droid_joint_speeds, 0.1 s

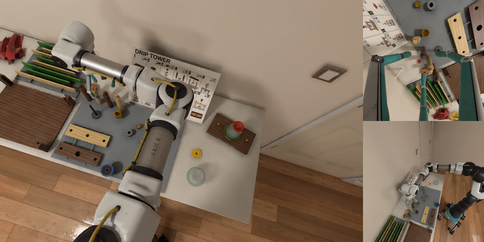R joints 64 65 -67 93 79 -89 -35, 563 -474 201, 0 0 -100, 48 88 0, 78, tips 0 -45 200, 39 22 199, -39 23 200. Torso joints 448. Base. Camera 36 -342 1001, 20 -33 -92, -69 -71 10

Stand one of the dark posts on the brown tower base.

[-0.14, -0.06, -0.05, -0.08, -0.09, 0.18, -0.01, 0.63, 0.000, 0.050, 0.000, -0.050, -0.030, 0.000, 0.050, -0.020, 0.000, 0.000, 0.000, 0.000, 0.00]
